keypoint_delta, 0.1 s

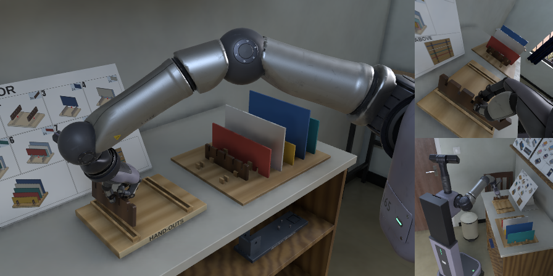R -186 442 633, -28 95 15, 75 12 65, 3, tips 13 31 104, 20 46 106, 6 47 105, -8 32 49. Base. Camera 524, 0 44 90, 100 0 0

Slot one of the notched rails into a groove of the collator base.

R500515500504501503497500497t502518492i497489496m499491496r500500500 B500500500
